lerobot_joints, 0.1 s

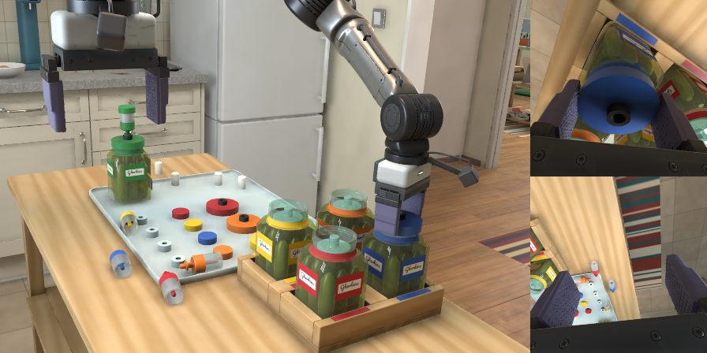R joints 56 11 -70 84 56 -97 65, 518 10 1190, 0 0 -100, 0 -100 0, 94. L joints 27 48 -51 60 62 -61 -152, 461 498 965, 0 0 -100, 38 -93 0, 77. Torso joints 679. Base. Camera 1127 -144 1330, -82 47 -32, 49 87 4
{"right_j1.pos": 56.4, "right_j2.pos": 10.6, "right_j3.pos": -70.2, "right_j4.pos": 83.8, "right_j5.pos": 55.5, "right_j6.pos": -97.3, "right_j7.pos": 65.1, "right_grip.pos": 100, "left_j1.pos": 27.4, "left_j2.pos": 48.0, "left_j3.pos": -50.8, "left_j4.pos": 60.3, "left_j5.pos": 62.4, "left_j6.pos": -60.8, "left_j7.pos": -152.5, "left_grip.pos": 82, "t1.pos": 679.5, "forward.pos": 0.0, "left.pos": 0.0, "turn_left.pos": 0.0}

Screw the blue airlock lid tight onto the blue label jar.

{"right_j1.pos": 56.4, "right_j2.pos": 10.6, "right_j3.pos": -70.2, "right_j4.pos": 83.8, "right_j5.pos": 55.5, "right_j6.pos": -97.3, "right_j7.pos": 65.1, "right_grip.pos": 100, "left_j1.pos": 28.2, "left_j2.pos": 48.2, "left_j3.pos": -52.4, "left_j4.pos": 60.1, "left_j5.pos": 63.3, "left_j6.pos": -60.2, "left_j7.pos": -166.0, "left_grip.pos": 92, "t1.pos": 679.4, "forward.pos": 0.0, "left.pos": 0.0, "turn_left.pos": 0.0}
